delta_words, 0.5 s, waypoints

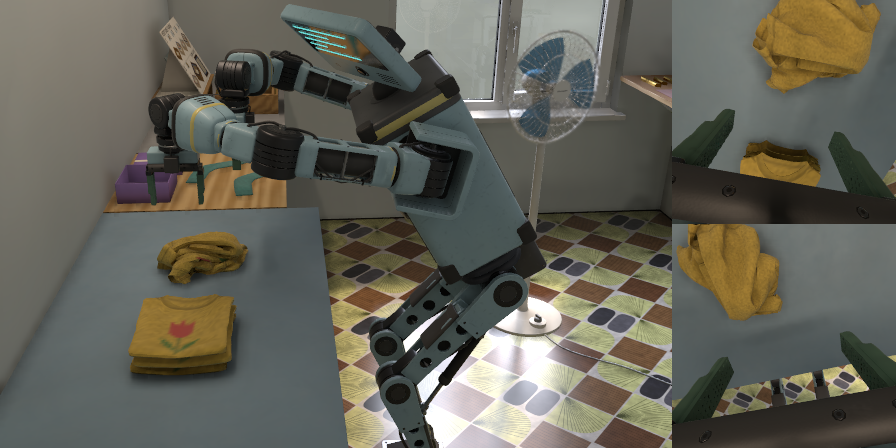R -247 598 1794, 0 100 0, -5 0 100, 110. L -368 637 1609, 0 100 -2, 100 0 5, 97. Base. Camera 853, 0 40 92, 100 0 0

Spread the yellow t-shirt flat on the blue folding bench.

R right 0 L left 18 down 95 away 2 tipaway 0 close 40
